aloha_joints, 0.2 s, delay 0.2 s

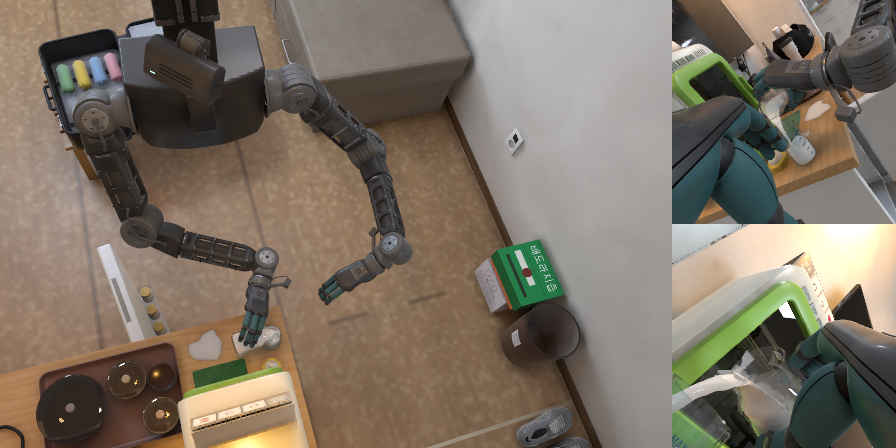R joints 36 -2 -76 69 116 92 -96, 591 21 728, 75 -48 -45, 51 -2 86, 51, tips 17 13 124, 21 79 125, 4 80 126, -13 74 121. L joints 13 42 -5 95 95 -78 -67, 506 282 736, 11 -32 -94, -26 90 -34, 76, tips 15 -2 125, 21 -93 126, 4 -92 126, -13 -93 122. Torso joints 390. Base. Camera 944 -30 2274, -37 21 -90, 25 96 13
[0.227, 0.741, -0.093, 1.649, 1.664, -1.356, -1.164, 0.79, 0.015, -0.002, 0.125, 0.021, -0.093, 0.126, 0.004, -0.092, 0.126, -0.013, -0.093, 0.122, 0.631, -0.032, -1.321, 1.204, 2.023, 1.610, -1.680, 0.53, 0.017, 0.013, 0.124, 0.021, 0.079, 0.125, 0.004, 0.080, 0.126, -0.013, 0.074, 0.121, 0.390, 0.000, 0.000, 0.000]

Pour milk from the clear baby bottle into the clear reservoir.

[0.227, 0.741, -0.093, 1.649, 1.664, -1.356, -1.164, 0.79, 0.015, -0.001, 0.125, 0.021, -0.093, 0.126, 0.004, -0.092, 0.125, -0.013, -0.093, 0.122, 0.661, -0.034, -1.369, 1.180, 2.031, 1.628, -1.720, 0.38, 0.019, 0.057, 0.110, 0.021, 0.052, 0.119, 0.004, 0.064, 0.122, -0.012, 0.070, 0.120, 0.390, 0.000, 0.000, 0.000]
